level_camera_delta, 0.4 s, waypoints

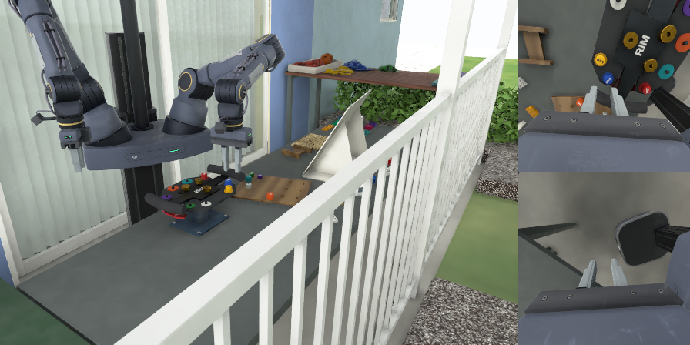R -523 438 1083, 0 100 0, -20 0 98, 27. L -78 445 1091, 0 100 0, -93 0 36, 25. Base. Camera 597, 0 39 92, 100 0 0

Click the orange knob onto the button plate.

R500500500500500500500 L567512547500500500507 B500500500
